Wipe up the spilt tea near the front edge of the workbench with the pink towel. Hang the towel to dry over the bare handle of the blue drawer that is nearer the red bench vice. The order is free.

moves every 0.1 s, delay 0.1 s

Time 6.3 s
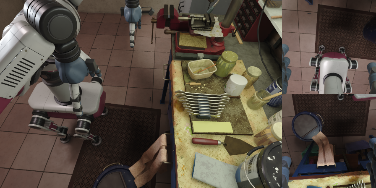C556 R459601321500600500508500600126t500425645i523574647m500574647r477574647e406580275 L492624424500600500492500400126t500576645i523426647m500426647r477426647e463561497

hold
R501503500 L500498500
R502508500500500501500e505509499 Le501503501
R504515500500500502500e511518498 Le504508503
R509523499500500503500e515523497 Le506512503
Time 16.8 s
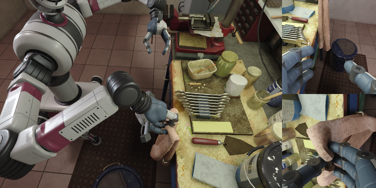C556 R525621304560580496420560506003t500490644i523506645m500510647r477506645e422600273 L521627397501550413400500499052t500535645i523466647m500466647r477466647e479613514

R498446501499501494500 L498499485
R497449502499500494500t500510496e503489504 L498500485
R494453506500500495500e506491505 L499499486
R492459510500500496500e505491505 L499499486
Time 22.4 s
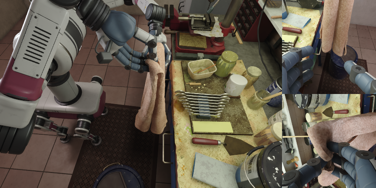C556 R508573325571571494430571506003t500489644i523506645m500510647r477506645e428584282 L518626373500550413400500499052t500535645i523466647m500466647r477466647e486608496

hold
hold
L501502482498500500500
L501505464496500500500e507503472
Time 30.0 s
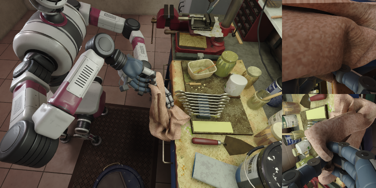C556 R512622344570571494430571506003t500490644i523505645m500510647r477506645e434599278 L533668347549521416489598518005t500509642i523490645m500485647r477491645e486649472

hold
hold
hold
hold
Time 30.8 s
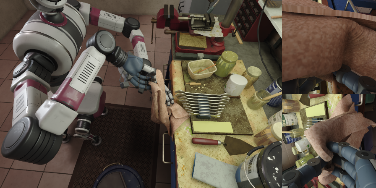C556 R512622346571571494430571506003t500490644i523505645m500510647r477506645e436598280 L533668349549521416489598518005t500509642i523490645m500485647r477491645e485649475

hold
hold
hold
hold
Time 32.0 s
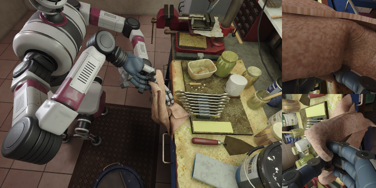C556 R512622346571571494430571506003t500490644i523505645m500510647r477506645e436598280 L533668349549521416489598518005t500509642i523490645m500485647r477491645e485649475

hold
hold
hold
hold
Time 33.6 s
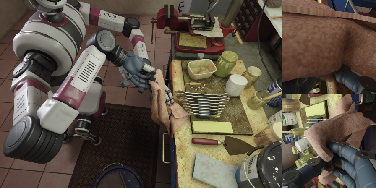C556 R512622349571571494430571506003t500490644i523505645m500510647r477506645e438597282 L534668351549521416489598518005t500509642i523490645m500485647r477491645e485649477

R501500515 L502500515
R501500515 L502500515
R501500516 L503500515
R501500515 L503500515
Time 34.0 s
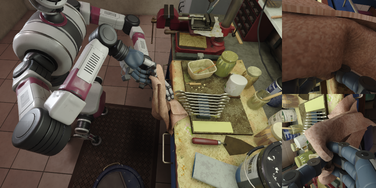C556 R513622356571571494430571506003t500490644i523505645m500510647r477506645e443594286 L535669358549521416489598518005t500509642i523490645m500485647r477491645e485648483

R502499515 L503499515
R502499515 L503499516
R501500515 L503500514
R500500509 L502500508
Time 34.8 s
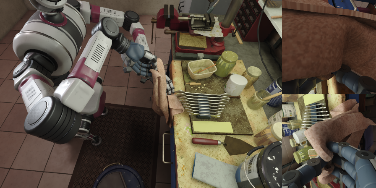C556 R513622363571571494430571506003t500490644i523505645m500510647r477506645e448592291 L536668365549521416489598518005t500509642i523490645m500485647r477491645e484647490

hold
hold
hold
hold
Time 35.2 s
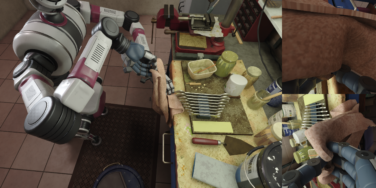C556 R513622363571571494430571506003t500490644i523505645m500510647r477506645e448592291 L536668365549521416489598518005t500509642i523490645m500485647r477491645e484647490

hold
hold
hold
hold
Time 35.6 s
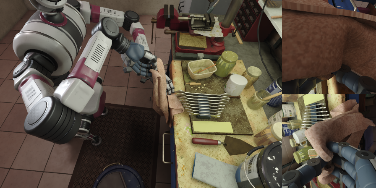C556 R513622363571571494430571506003t500490644i523505645m500510647r477506645e448592291 L536668365549521416489598518005t500509642i523490645m500485647r477491645e484647490

hold
hold
hold
hold
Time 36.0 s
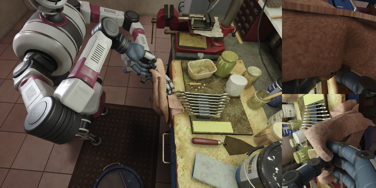C556 R513622363571571494430571506003t500490644i523505645m500510647r477506645e448592291 L536668365549521416489598518005t500509642i523490645m500485647r477491645e484647490

R500500507 L502500507
R501500515 L503500514e497502512
R502499519 L504500519
R502500519 L504500518
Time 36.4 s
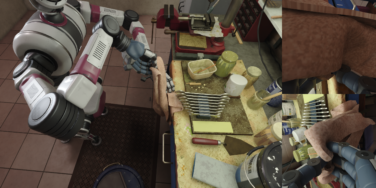C556 R514622368570571494430571506003t500490644i523505645m500510647r477506645e452590295 L537669370549521416489598518005t500509642i523490645m500485647r477491645e483647494

R501500518 L505498517500498499500
R501500518 L505498517500495499500
R501500517 L505498517500492500500
R501500515e511500514 L505497515500491500500
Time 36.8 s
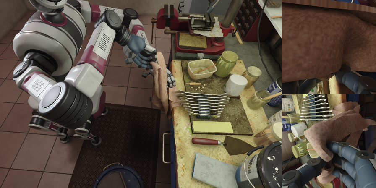C556 R514622375570571494430571506003t500490644i523505645m500510647r477506645e456588301 L539668377555521419488598517005t500509642i523490645m500485647r477491645e482648499

R501499510e507500509 L503498509500493500500
Re502500502
hold
hold
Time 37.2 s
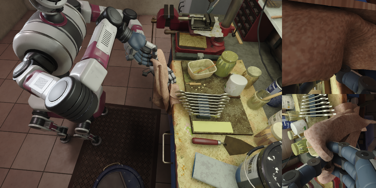C556 R515622378571571494430571506003t500490644i523505645m500510647r477506645e458588303 L540667380560521422487598517005t500509642i523490645m500485647r477491645e481649500

hold
L500500500
hold
hold
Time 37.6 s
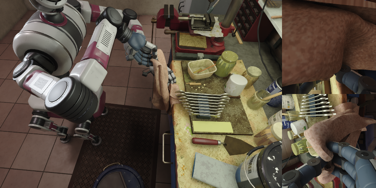C556 R515622378571571494430571506003t500490644i523505645m500510647r477506645e458588303 L540667380560521422487598516005t500509642i523490645m500485647r477491645e481649500

hold
hold
hold
hold
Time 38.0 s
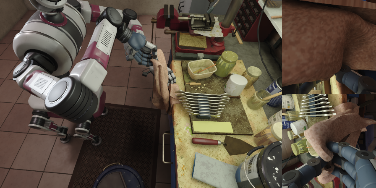C556 R515622378571571494430571506003t500490644i523505645m500510647r477506645e458588303 L540667380560521422487598516005t500509642i523490645m500485647r477491645e481649500

hold
hold
hold
hold
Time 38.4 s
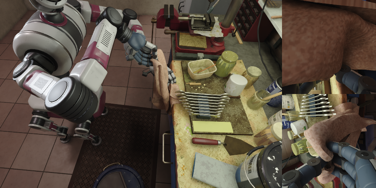C556 R515622378571571494430571506003t500490644i523505645m500510647r477506645e458588303 L540667380560521422487598516005t500509642i523490645m500485647r477491645e481649500

hold
hold
R499500494 L497501495500504500500
R499500488 L493503489500508500500
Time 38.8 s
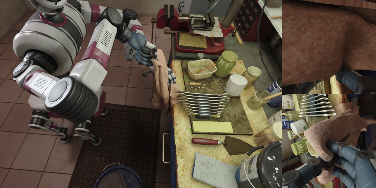C556 R514622377571571494430571506003t500490644i523505645m500510647r477506645e457588302 L539667379558521421488598517005t500509642i523490645m500485647r477491645e481648500

R499500484 L493503485500509500500
R499500484 L494502485500507500500
R498500484 L495501484500504500500
R498500483 L497500483
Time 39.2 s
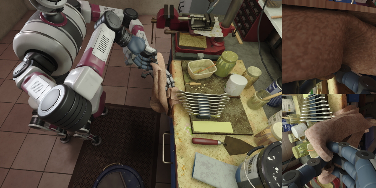C556 R514622370571571494430571506003t500490644i523505645m500510647r477506645e453590297 L537668372550521416489598518005t500509642i523490645m500485647r477491645e483647496

R499500482 L498500482
R499500483 L499500483e503503485
R498500483 L498500483e503504485
R498499484 L499500484e502503485
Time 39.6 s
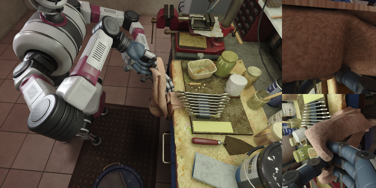C556 R513622363571571494430571506003t500490644i523505645m500510647r477506645e448592291 L536668365550521416489598518005t500509642i523490645m500485647r477491645e484648490

R499499490 L499500489e501501490
Le500500496
hold
hold
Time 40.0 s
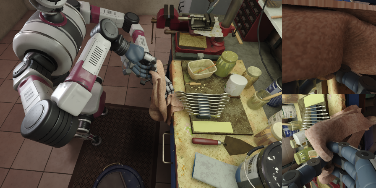C556 R513622360571571494430571506003t500490644i523505645m500510647r477506645e447593289 L536668362550521416489598518005t500509642i523490645m500485647r477491645e484648487

R500500499
hold
hold
hold
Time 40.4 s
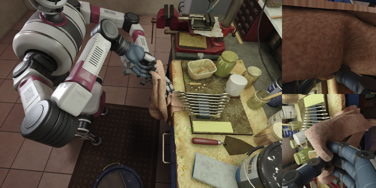C556 R513622360571571494430571506003t500490644i523505645m500510647r477506645e446593289 L536668362550521416489598518005t500509642i523490645m500485647r477491645e484648487

hold
hold
hold
hold
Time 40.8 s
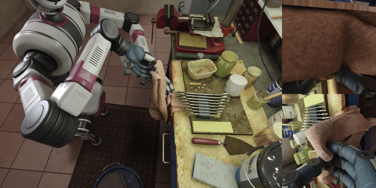C556 R513622360571571494430571506003t500490644i523505645m500510647r477506645e446593289 L536668362550521416489598518005t500509642i523490645m500485647r477491645e484648487

hold
hold
hold
hold
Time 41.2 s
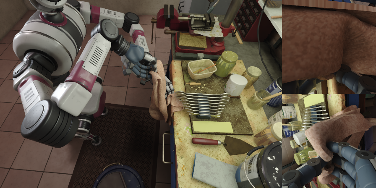C556 R513622360571571494430571506003t500490644i523505645m500510647r477506645e447593289 L536668362550521416489598518005t500509642i523490645m500485647r477491645e484648487

hold
hold
hold
hold
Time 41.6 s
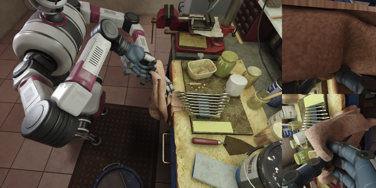C556 R513622360571571494430571506003t500490644i523505645m500510647r477506645e447593289 L536668362550521416489598518005t500509642i523490645m500485647r477491645e484648487

R499500494 L496500494
R498500489 L493500489
R497500485 L494500485
R498500485 L497500484
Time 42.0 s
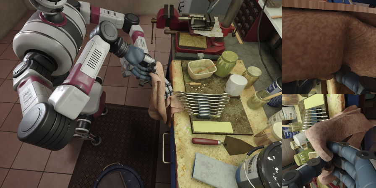C556 R512622356571571494430571506003t500490644i523505645m500510647r477506645e444594286 L534668359550521416489598518005t500509642i523490645m500485647r477491645e485649484

R499500484 L499500484
R500500483 L501499483e502502484
R499499483 L503500484e501501484
R499500484 L502500484e501500483
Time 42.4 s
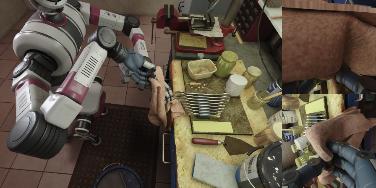C556 R512622349570571494429571506003t500490644i523505645m500510647r477506645e438597282 L534669352550521416489598518005t500509642i523490645m500485647r477491645e485649478

R499499485 L502499484e501499484
R499500484 L503500484e500500483
R499500484 L503501483e500500483
R498500485 L502500485e500499484
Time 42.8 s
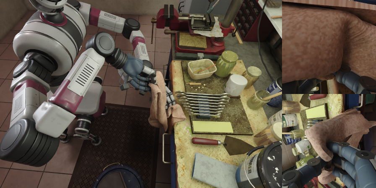C556 R512622343571571494430571506003t500490644i523505645m500510647r477506645e433599278 L535668345550521416489598518005t500509642i523490645m500485647r477491645e486649470

R499500491 L502501490e500500490
R500500497 Le500500496
L501500500
hold
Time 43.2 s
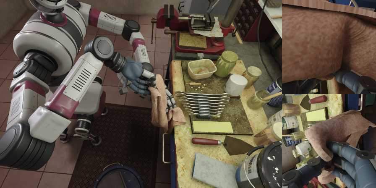C556 R511622340571571494430571506003t500490644i523505645m500510647r477506645e431600277 L535668342550521416489598518005t500509642i523490645m500485647r477491645e486649468

hold
hold
hold
hold
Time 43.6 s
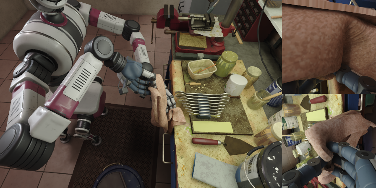C556 R511622340571571494430571506003t500490644i523505645m500510647r477506645e431600277 L535668342550521416489598518005t500509642i523490645m500485647r477491645e486649468

hold
hold
hold
hold
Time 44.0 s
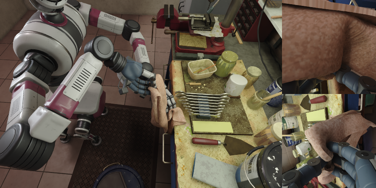C556 R511622340571571494430571506003t500490644i523505645m500510647r477506645e431600277 L536668342550521416489598518005t500509642i523490645m500485647r477491645e486649468

hold
hold
hold
hold
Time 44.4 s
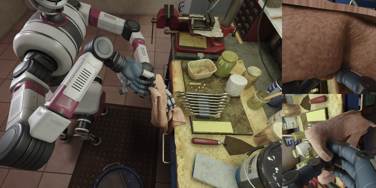C556 R511622340571571494430571506003t500490644i523505645m500510647r477506645e431600277 L536668342550521416489598518005t500509642i523490645m500485647r477491645e486649468

hold
R501500507 L501500507500499500500
R502500515 L501500515500497500500
R502500520 L501501519500495500500
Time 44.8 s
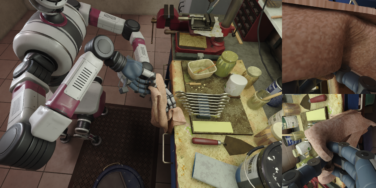C556 R512622342571571494430571506003t500490644i523505645m500510647r477506645e432600277 L536668344551521416489598518005t500509642i523490645m500485647r477491645e486649469

R501500519 L500501518500494500500e496510514
R501500518 L499500517500493500500e495512512
R502499519 L500500518500491500500e494512510
R502500519 L500501518500489500500e494512508
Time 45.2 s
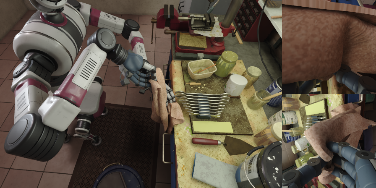C556 R512622351571571494430571506003t500490644i523505645m500510647r477506645e440596283 L536669353560521423487598517005t500509642i523490645m500485647r477491645e484653476

R501500518 L501500518500488500500e494512506
R501500518 L501500517500489500500e495512505
R502499519 L501500517500489500500
R502499519 L502500517500490500500
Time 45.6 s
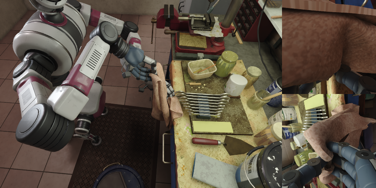C556 R513622359570571494430571506003t500490644i523505645m500510647r477506645e446593288 L537669361571521433484598514005t500509642i523490645m500485647r477491645e482658478

R501500518 L502500517500491499500
R501500518 L503500518500491499500
R502500517e513498513 L503500516500491500500
R501500511 L502500510
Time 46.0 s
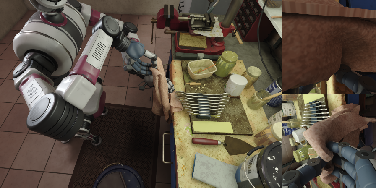C556 R514622367571571494430571506003t500490644i523505645m500510647r477506645e451591294 L538669369580521443483598512005t500509642i523490645m500485647r477491645e481660481

hold
hold
hold
hold
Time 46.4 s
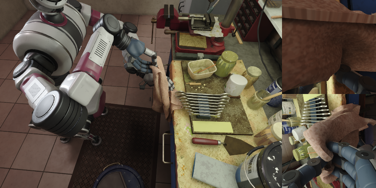C556 R514622368571571494430571506003t500490644i523505645m500510647r477506645e452591295 L538669370580521444483598512005t500509642i523490645m500485647r477491645e480660481

hold
hold
hold
hold
